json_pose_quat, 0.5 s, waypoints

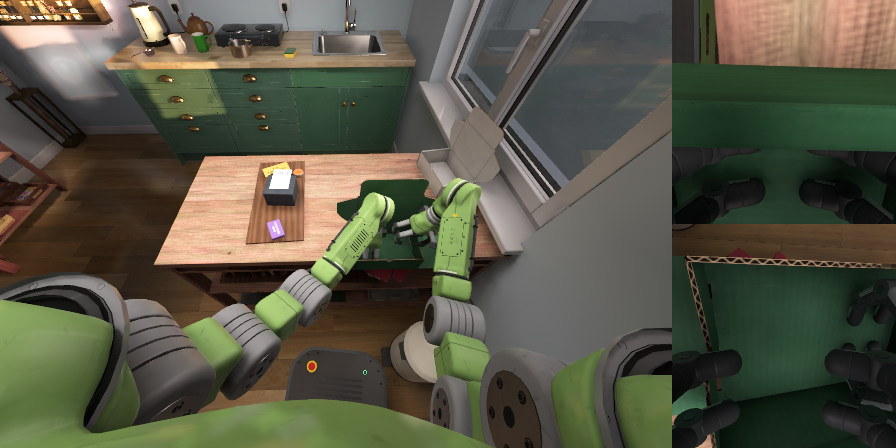R 519 -194 857, 3 32 -95, -17 94 31, 48, tips 19 -32 132, 18 32 130, -18 32 131, -18 -38 134. L 507 -73 779, 1 -1 -100, 99 12 1, 22, tips 19 18 129, 18 -19 129, -18 -19 129, -18 18 130. Base. Camera 100 8 1523, 57 5 -82, 9 -100 0
{"right": {"position": [0.519, -0.194, 0.857], "rotation": [0.028, -0.084, 0.983, 0.158], "gripper": 0.048, "thumb": [0.019, -0.032, 0.132], "index": [0.018, 0.032, 0.130], "middle": [-0.018, 0.032, 0.131], "ring": [-0.018, -0.038, 0.134]}, "left": {"position": [0.507, -0.073, 0.779], "rotation": [0.004, 0.663, 0.748, 0.000], "gripper": 0.022, "thumb": [0.019, 0.018, 0.129], "index": [0.018, -0.019, 0.129], "middle": [-0.018, -0.019, 0.129], "ring": [-0.018, 0.018, 0.130]}, "base": [0.000, 0.000, 0.000]}

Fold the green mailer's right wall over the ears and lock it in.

{"right": {"position": [0.513, -0.260, 0.890], "rotation": [0.008, -0.070, 0.980, 0.188], "gripper": 0.049, "thumb": [0.018, -0.032, 0.131], "ring": [-0.018, -0.032, 0.131]}, "left": {"position": [0.506, -0.072, 0.768], "rotation": [0.000, 0.665, 0.747, 0.000], "gripper": 0.024, "thumb": [0.019, 0.020, 0.133], "index": [0.018, -0.020, 0.132], "middle": [-0.018, -0.019, 0.132], "ring": [-0.018, 0.022, 0.133]}}
